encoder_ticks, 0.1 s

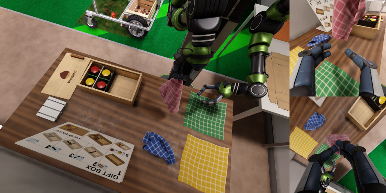R joints -15 2 133 12 -98 150, 461 -121 403, 10 -14 -98, -69 -72 4, 0, tips 0 -5 145, 12 3 146, -12 4 147. L joints 9 -17 93 63 -98 -12, 389 56 194, 55 -74 -39, -83 -54 -15, 34, tips 0 26 145, 12 -25 147, -12 -25 146. Torso joints 843. Base. Camera 777 -179 813, -41 -8 -91, -34 94 7
1882,2069,3562,2189,938,3757,0,0,-5,145,12,3,146,-12,4,147,2148,1851,3101,2768,934,1915,34,0,26,145,12,-25,147,-12,-25,146,843,0,0,2048

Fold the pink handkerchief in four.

1887,2078,3553,2234,925,3707,0,0,10,137,12,-8,141,-12,-9,140,2116,1860,3113,2774,927,1950,35,0,27,145,12,-25,147,-12,-25,146,843,0,0,2048
